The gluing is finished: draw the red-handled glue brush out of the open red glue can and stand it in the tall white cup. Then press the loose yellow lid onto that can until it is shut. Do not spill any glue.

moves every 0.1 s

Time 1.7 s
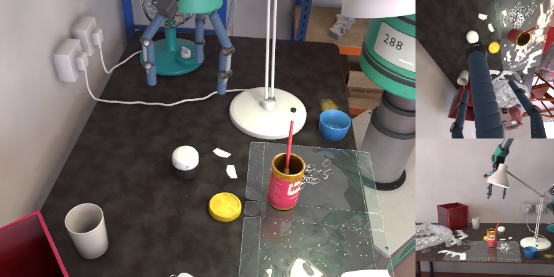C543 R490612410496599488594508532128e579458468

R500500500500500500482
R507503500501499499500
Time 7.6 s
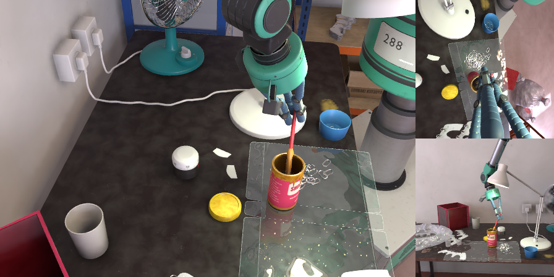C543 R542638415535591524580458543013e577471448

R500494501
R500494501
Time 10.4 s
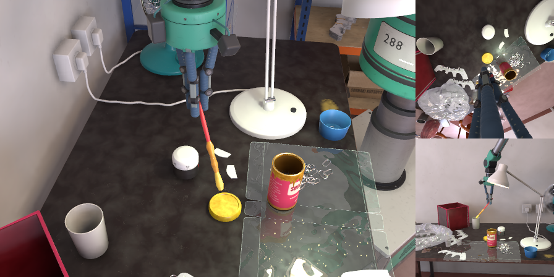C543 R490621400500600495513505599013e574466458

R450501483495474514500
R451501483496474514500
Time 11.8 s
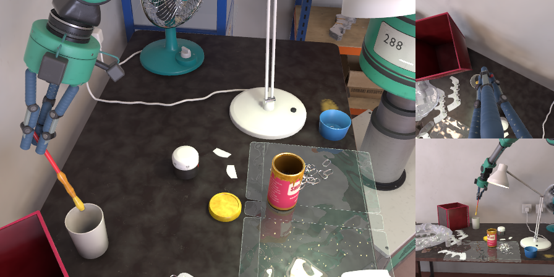C543 R425623379459587473416475549013e551491452

hold
hold
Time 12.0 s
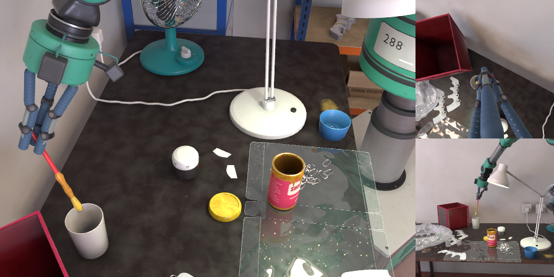C543 R425622379458587473416475549013e551491452

R502514499
R504527498
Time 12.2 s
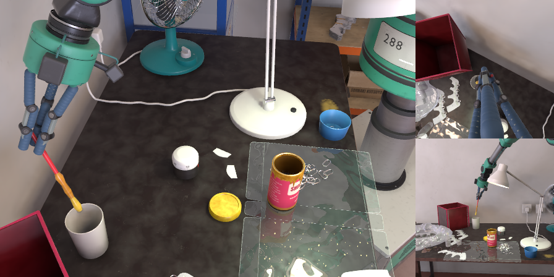C543 R425624378458587473416475549013e550492452

R505536497
R505534497
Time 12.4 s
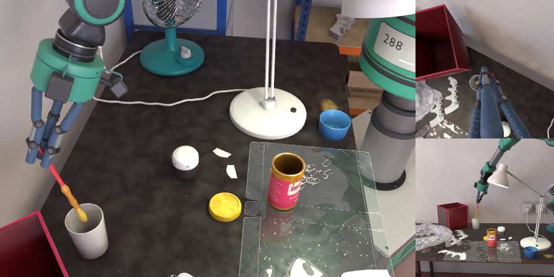C543 R426632378458587473416475549013e549496450

R506535498500501500500
R505535497
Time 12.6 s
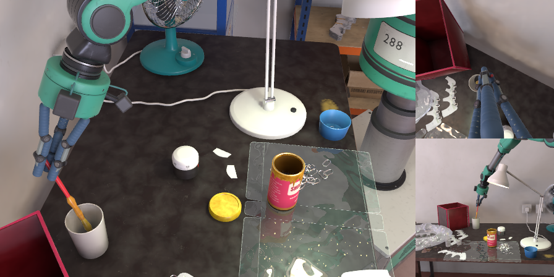C543 R427639377458587473416475549013e548500449

R505531498
R504527499500500500540
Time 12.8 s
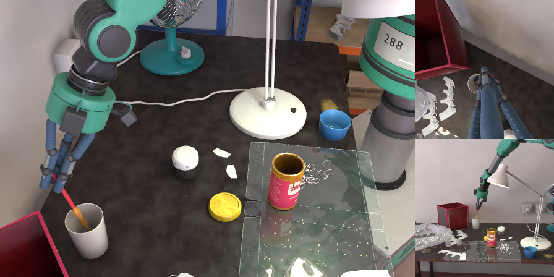C543 R428646376458587473417475549013e546504447

R503516500500500500540
R501505500500500500540
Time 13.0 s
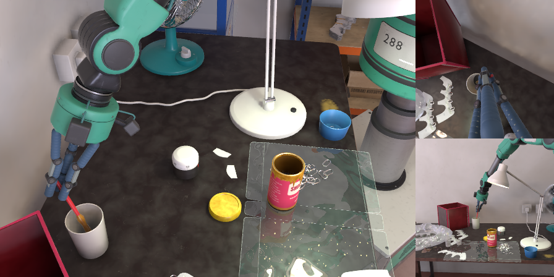C543 R429650376458587473417475549013e546506447

R500500500500500500540
R500500500500500500540
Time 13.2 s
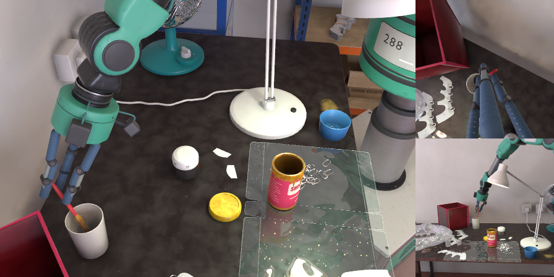C543 R429651376458587473417475549044e546506447

R500499500499500501533
hold
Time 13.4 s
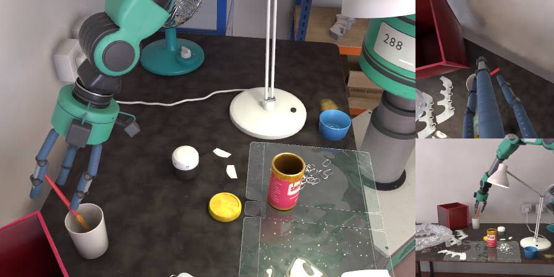C543 R429651376458587473417475549066e546506447

R500499500500500500500
R500500500
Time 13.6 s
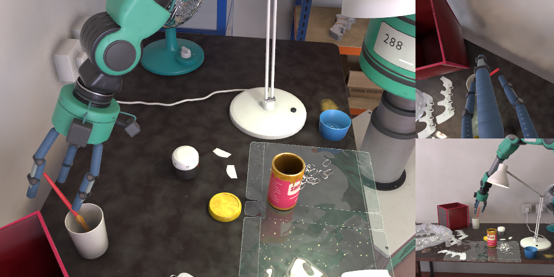C543 R429650376458587473417475550076e546506447

hold
hold
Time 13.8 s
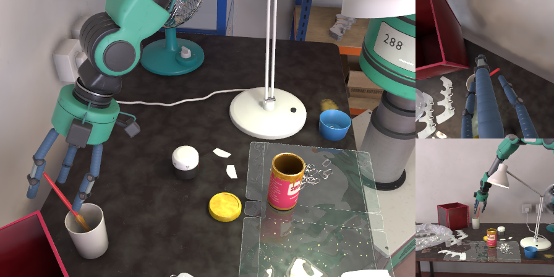C543 R429651376458587473417475549076e546506447

hold
R506487504
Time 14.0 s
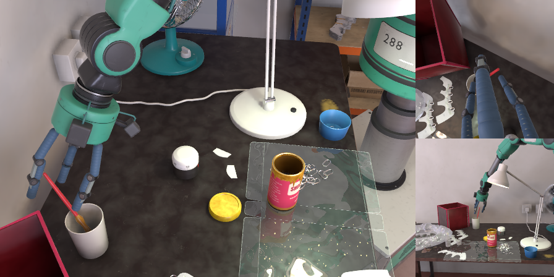C543 R429651376458587473417475549076e546506447

R513475508
R523468512501501498500
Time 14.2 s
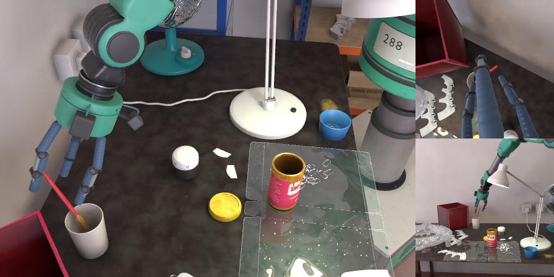C543 R432645378458586473417475550076e548501448

R532477514502501496500
R541496513502502493500
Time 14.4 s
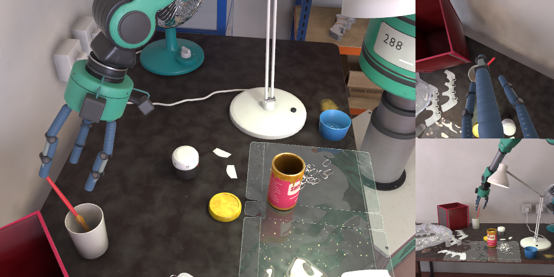C543 R438640381459588474417476550076e553493450

R547514512503503490500
R549526510505503488500
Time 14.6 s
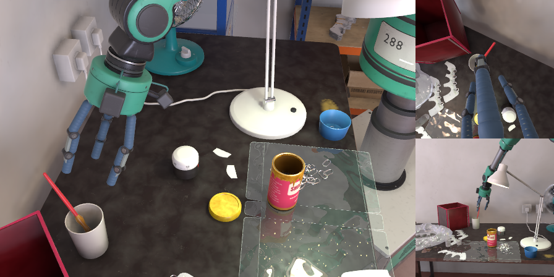C543 R448642383465590476416481551076e555490451

R550525510505504488500
R550524510505504488500
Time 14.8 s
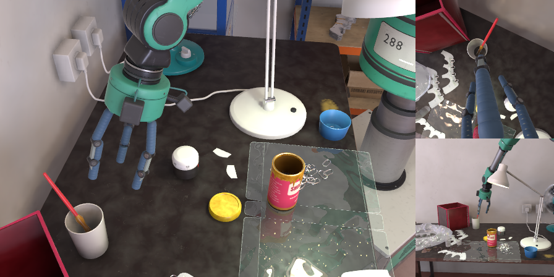C543 R458647385471594480417486553076e557490449

R549526511505503488507
R549525511506503489500
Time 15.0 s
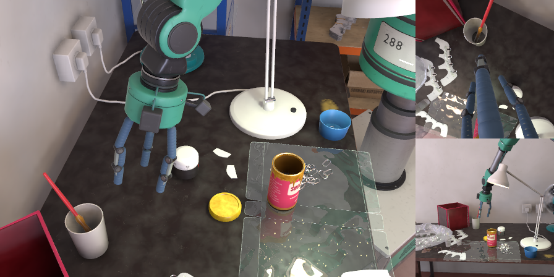C543 R469653388479596484417491555076e558490448

R550524510506503489513
R550525510507503488500
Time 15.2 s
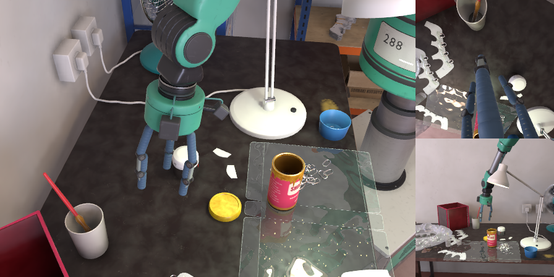C543 R479658390486598488418495557081e560490446

R549525511507503488515
R549525511507503489500
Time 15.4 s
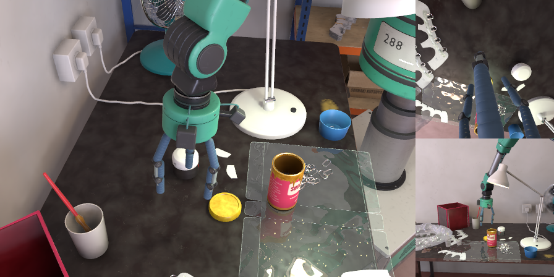C543 R487662391492599492418498558093e561491444

R546522510507503490504
R537518508506503492500
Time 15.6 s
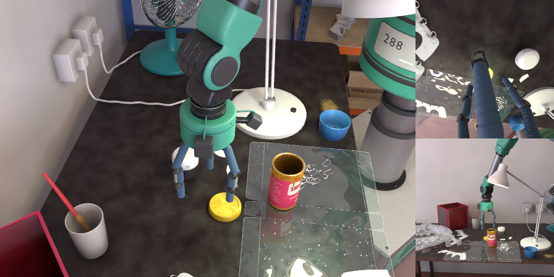C543 R500668394501600498420501560100e561493442

R528514506505502494500
R516507504
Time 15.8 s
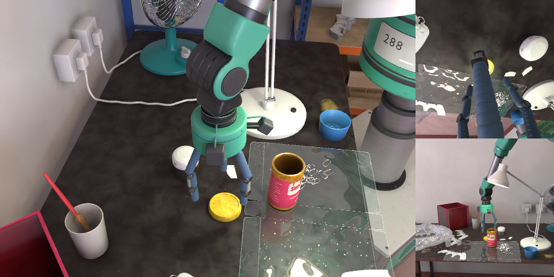C543 R506671395505600502421502562100e562494440

R505502501501500498500
hold
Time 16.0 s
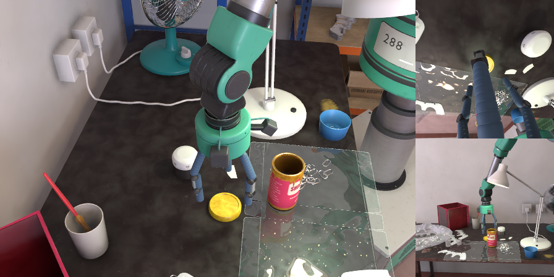C543 R507672395506600503421503562100e562494439

R500500500
hold
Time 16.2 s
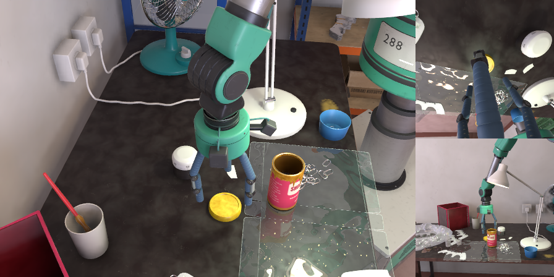C543 R507672395506600503421503562100e562495439

hold
R500509500
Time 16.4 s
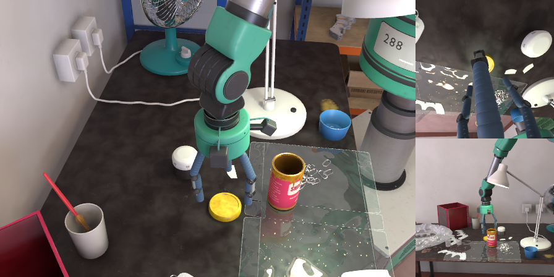C543 R507672395506600503421503562100e562495439

R500517500
R500522500
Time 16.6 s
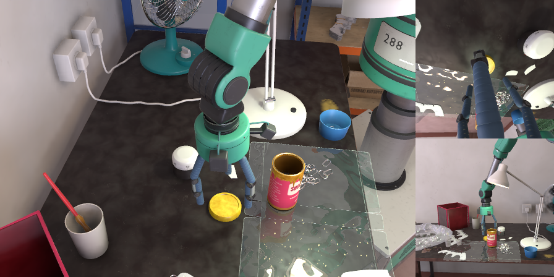C543 R508676395507600503421503562100e560497438

R500519500
R501519501
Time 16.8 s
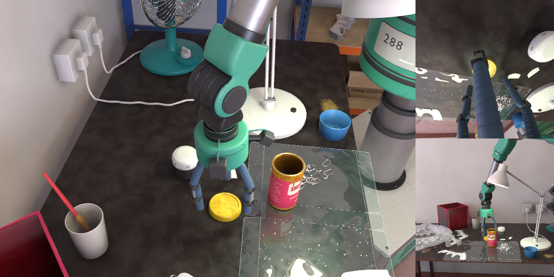C543 R508680395507600503421503562100e559501437

R500518500
R500511500
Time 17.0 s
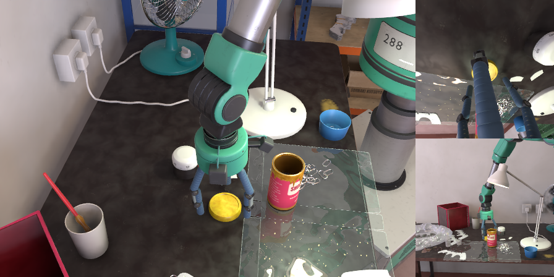C543 R508684395507600503421503562100e558504436

hold
hold
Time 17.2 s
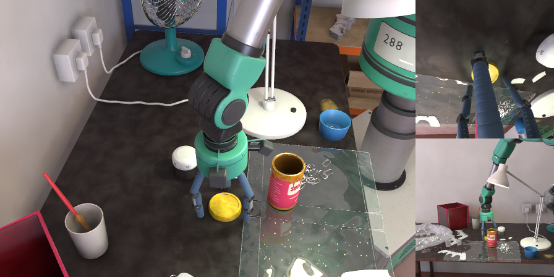C543 R508685395507600503421503562100e558504436

R500499500499500500460
R500500500499500500460
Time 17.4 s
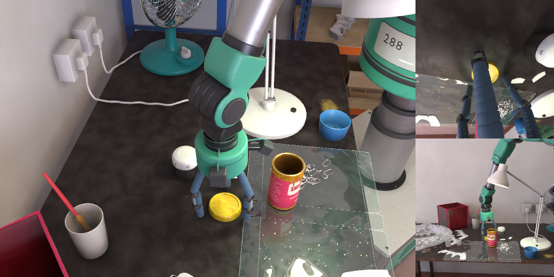C543 R508685395507600503421504562100e558504436

R500499500500500500460
hold
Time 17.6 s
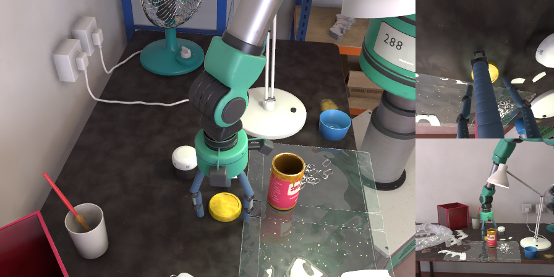C543 R508685395507600502421504562100e558504436

R500500500500500500460
R500500501500500500460
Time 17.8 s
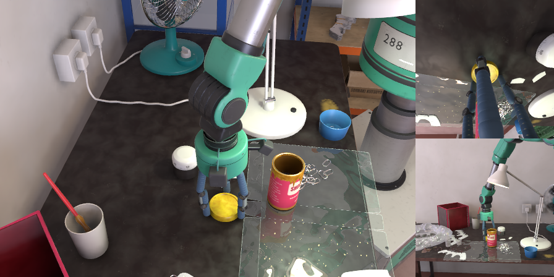C543 R508685395507600502421504562070e558504436

R500500501500500500490
R500500500500500500490
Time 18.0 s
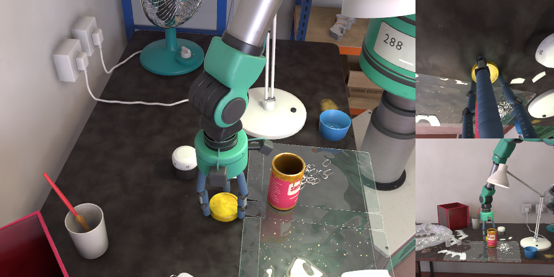C543 R507685395507600502421504562070e558504437

R500500500500500500490
hold
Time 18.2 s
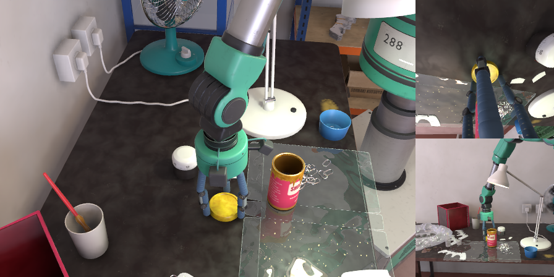C543 R507685395507600502421504562070e558504436

hold
hold
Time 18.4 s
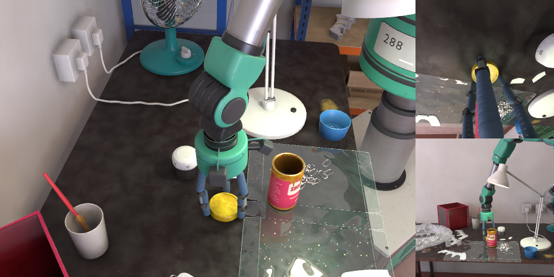C543 R507685395507600502421504562070e558504436

hold
R501485500500501500500
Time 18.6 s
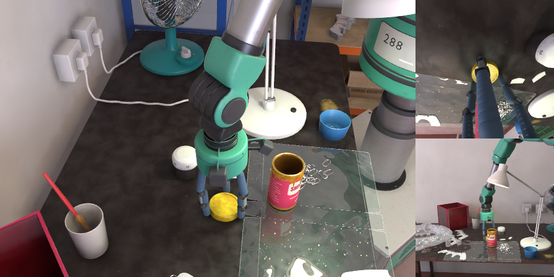C543 R507685395507600502421504562070e558504436

R502469500501503500500
R503454500501505500500
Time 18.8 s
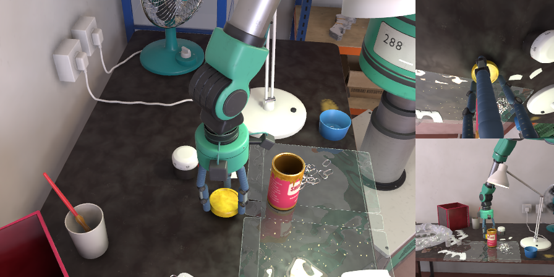C543 R508679396506600502423503563070e560499438

R505450501501506500500
R509447502502507499500
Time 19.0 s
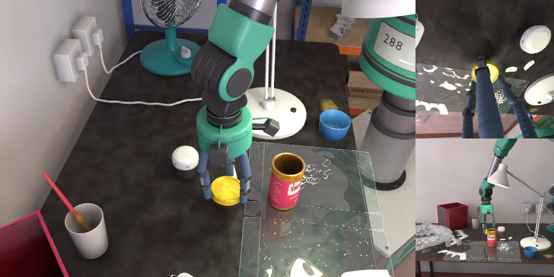C543 R509668396506600503425503567070e564491441

R515448502502508499500
R528457503503510500500
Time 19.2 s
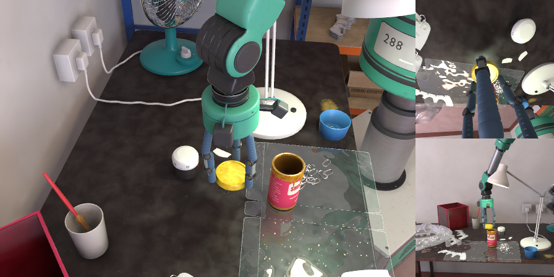C543 R512657396506600503430502571070e569483443

R540467506503511500500
R548482507504511500500
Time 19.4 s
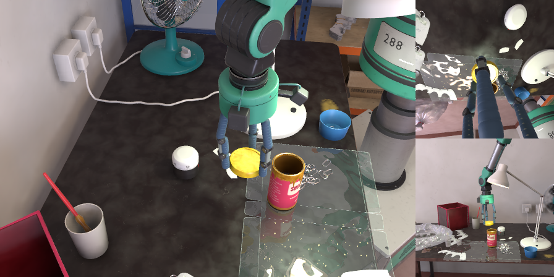C543 R520649397505600504436500577070e576476445

R549494507503510499500
R542502506503508500500
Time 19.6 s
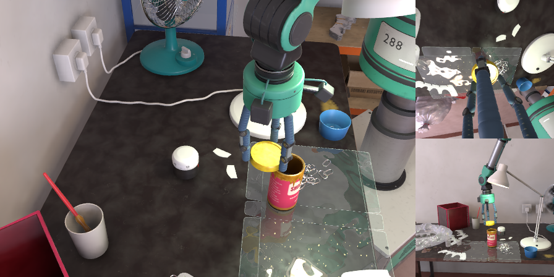C543 R531648398506600507442498581070e582472446

R531505505502505500500
R518512503501503499500
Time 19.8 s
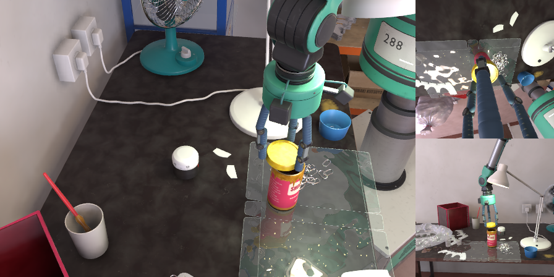C543 R537649399505600508445496584070e585471445

R510516501
R503511500
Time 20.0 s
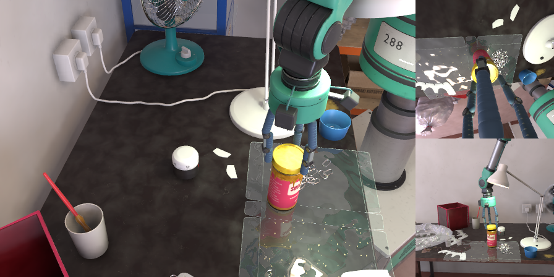C543 R540652400506599508446496584070e585472444

R501503500
hold
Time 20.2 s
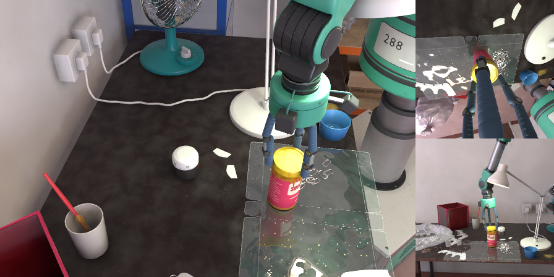C543 R540653400506599508446497584070e585473443

R500500501
hold
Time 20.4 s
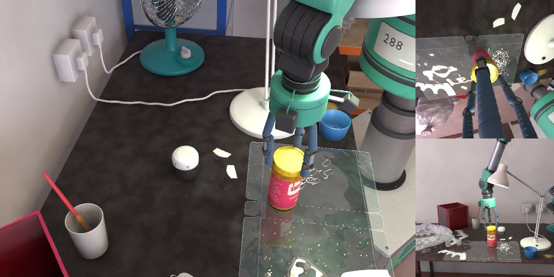C543 R540653400506599508446497584070e585473443

hold
R500501500500501500500
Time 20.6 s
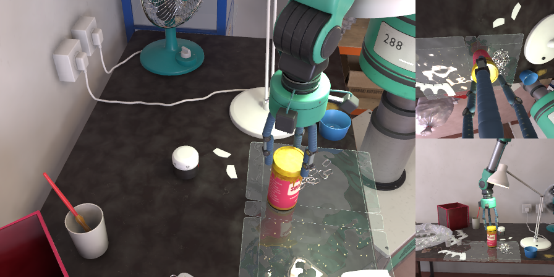C543 R540653400506599508446497584070e585473443

R500503500
R500504500
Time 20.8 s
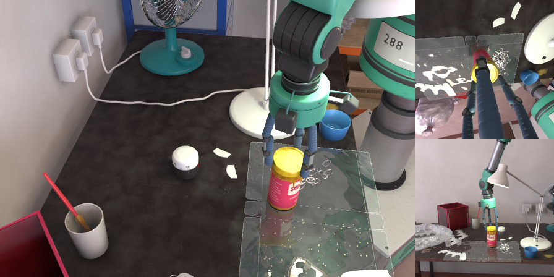C543 R540654400506599508447497585070e584473443

R499503500
R499501501500500501500
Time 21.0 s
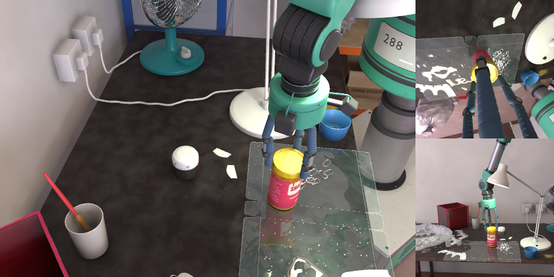C543 R540655400506599508447497585070e584474443

R500500502
R500499503
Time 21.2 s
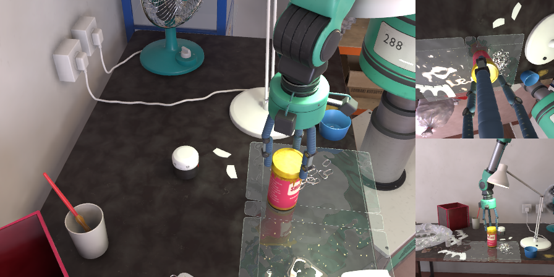C543 R540655400506600508447496585070e584474443

R500500503
R500500502
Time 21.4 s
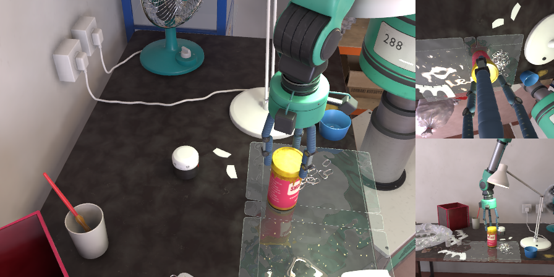C543 R540655401506600508447496585070e584473443

R501500502
R501500502
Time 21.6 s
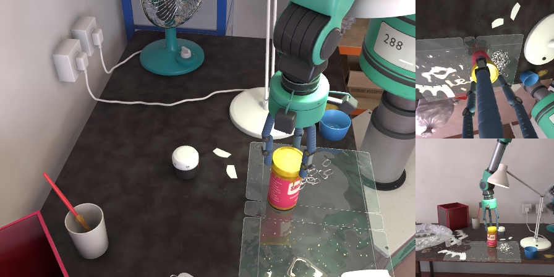C543 R540655401506600508447496585070e584473443

R501501502
R500501502
